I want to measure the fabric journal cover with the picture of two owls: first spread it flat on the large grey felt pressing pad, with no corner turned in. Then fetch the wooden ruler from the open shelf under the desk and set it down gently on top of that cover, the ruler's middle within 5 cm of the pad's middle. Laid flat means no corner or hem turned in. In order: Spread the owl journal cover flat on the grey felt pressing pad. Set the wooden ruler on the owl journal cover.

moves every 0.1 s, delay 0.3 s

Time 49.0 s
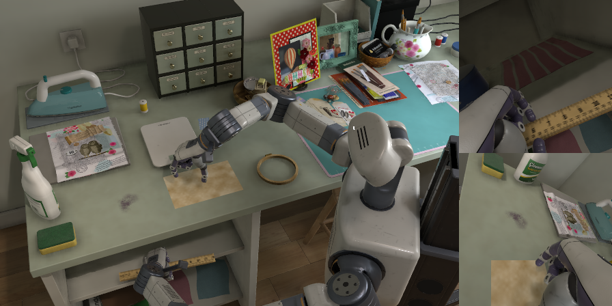C543 R469740490500600500403500524047t515504624i515589625m506544574r490541566l478539560e536719550 L447827466520593531527525407015t517476607i518435608m506456566r490458558l478459553e490763365

L505464461508496502500m500500499
L505454471503493500500m500500499r500500499
L505447478499492499500e505462462
L506444483497491498500e502454467
L506444485497491498500e503453471
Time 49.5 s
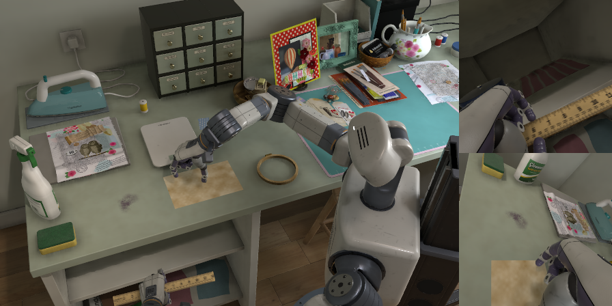C543 R469740490500600500403500524047t515504624i515589625m506544574r490541566l478539560e536719550 L448818446514586549527544414015t518475607i518435608m506455564r490457556l478458551e499765345

L506445486497491498500e505455475
L506444485497491498500e507455478
L506444485496491497500
L506444485496491497500
L506444485497491497500
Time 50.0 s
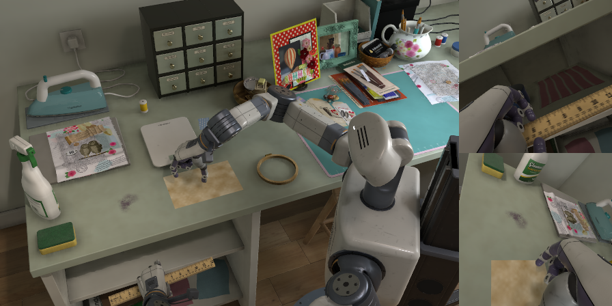C543 R469740490500600500403500524047t515504624i515589625m506544574r490541566l478539560e536719550 L451791436508588547541540418015t518475607i518435608m506455563r490457556l478458551e501744328

L506444485497490497500
L504443488496490497500
L501442493495490496500e503475498
L495445503493490494500e491472510
L487449517491490491500e476467528
